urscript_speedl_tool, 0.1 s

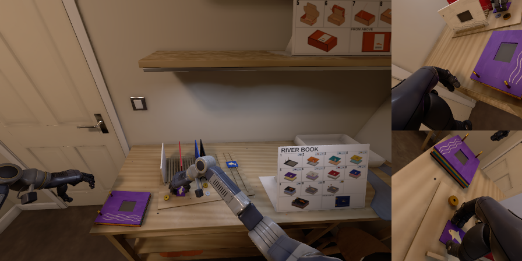R -74 642 391, -1 99 11, -100 -1 -1, 31, tips 15 25 124, 24 71 125, 6 71 125, -10 40 60, -21 40 54. L -485 548 331, 1 100 0, -61 1 -80, 63, tips 15 -8 124, 23 -86 126, 7 -86 125, -10 -40 66, -21 -39 59. Base. Camera 666, 0 57 82, 100 0 0

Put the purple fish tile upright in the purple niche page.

speedl(in_tool([0.003, 0.004, -0.056, 0.00, 0.00, 0.05]), a=5) # right
rq_move(215) # right
set_thumb([0.000, 0.000, 0.000]) # right
set_index([0.000, 0.000, 0.000]) # right
set_middle([0.000, 0.000, 0.000]) # right
set_ring([0.000, 0.000, 0.000]) # right
set_little([0.000, 0.000, 0.000]) # right
speedl(in_tool([0.000, 0.000, 0.000, 0.00, 0.00, 0.00]), a=5) # left
rq_move(86) # left
set_thumb([0.000, 0.000, 0.000]) # left
set_index([0.000, 0.000, 0.000]) # left
set_middle([0.000, 0.000, 0.000]) # left
set_ring([0.000, 0.000, 0.000]) # left
set_little([0.000, 0.000, 0.000]) # left
set_base([0.000, 0.000, 0.00])
